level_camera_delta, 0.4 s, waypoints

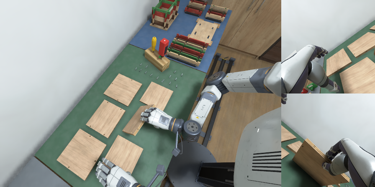R -5 638 196, -59 74 33, -70 -67 24, 7, tips 16 33 124, 20 56 126, 5 53 125, -13 49 122, -27 50 109. L -128 621 -16, -42 88 23, 76 48 -43, 96, tips 15 12 123, 21 -106 124, 4 -107 125, -13 -107 121, -28 -104 102. Base. Camera 773, -3 88 47, 100 3 0

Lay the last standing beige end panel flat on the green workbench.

R500519501500501500493t498519494i499486494m499497498r501497498l500501500 L500500500500500500500t500499500i500500500m500500500r500500500l500500500 B500500500
